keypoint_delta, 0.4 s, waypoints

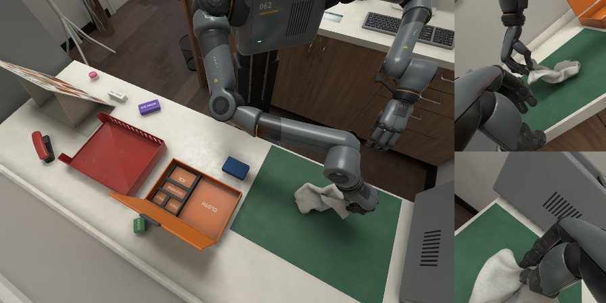R 349 686 169, 0 100 0, 89 0 -46, 0, tips 17 38 122, 24 53 125, 6 55 125, -13 47 121. L 452 653 364, -12 97 -23, 44 26 86, 36, tips 17 -21 123, 26 -73 125, 6 -73 125, -15 -73 121. Base. Camera 800, -5 89 45, 100 5 0

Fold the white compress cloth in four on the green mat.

R525549495500500498500500498t505533483i498476488m500487493r500500500 L500500500499499496503501504t500500500i500501500r500500500 B500500500
